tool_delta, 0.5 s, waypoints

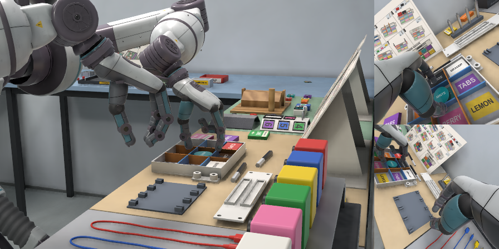R -96 252 964, 1 100 0, 97 -1 25, 16, tips 21 40 154, 30 76 154, 6 76 155. L 37 353 1267, 3 100 -2, -93 4 36, 37, tips 22 -19 153, 22 -97 155, 9 -54 92. Base. Camera 406, 0 23 97, 100 2 0

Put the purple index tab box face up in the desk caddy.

R500500500500500500501t500499500m500500500 L422499478499509503500t500500500i499500500m500500500 B500500500
